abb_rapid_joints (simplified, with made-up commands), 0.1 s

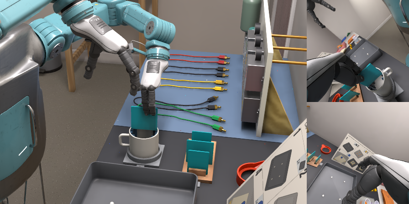R joints 140 6 -83 91 91 -97 85, 459 44 363, 0 0 -100, 100 0 0, 96, tips 15 -12 123, 21 106 124, 4 106 125. L joints -15 91 31 124 119 -57 -42, 411 288 150, 7 -10 -99, -37 92 -12, 0, tips 16 -39 124, 22 -51 126, 4 -51 126. Torso joints 212. Base. Camera 935 -632 788, -42 76 -50, 87 49 0
T_ROB_R: MoveAbsJ [140.5,6.0,-83.0,90.7,91.2,-97.1,84.8], v10, fine, tool0;
T_ROB_R: g_MoveTo 96.0;
T_ROB_R: Set_thumb [15.0,-12.0,123.1];
T_ROB_R: Set_index [21.2,105.6,124.3];
T_ROB_R: Set_middle [4.0,106.3,125.3];
T_ROB_L: MoveAbsJ [-14.5,90.9,31.1,123.6,119.5,-57.0,-42.0], v10, fine, tool0;
T_ROB_L: g_MoveTo 0.0;
T_ROB_L: Set_thumb [15.8,-38.7,124.2];
T_ROB_L: Set_index [22.3,-51.1,125.7];
T_ROB_L: Set_middle [4.3,-51.3,125.6];
Set_torso [211.6];
Set_base [0.0,0.0,0.0];

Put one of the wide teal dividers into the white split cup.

T_ROB_L: MoveAbsJ [-14.8,90.9,30.7,123.7,119.2,-56.5,-42.1], v30, fine, tool0;
T_ROB_L: Set_thumb [16.9,-54.1,117.9];
T_ROB_L: Set_index [20.3,-39.8,121.0];
T_ROB_L: Set_middle [4.7,-45.4,122.5];
Set_base [0.1,0.0,0.0];
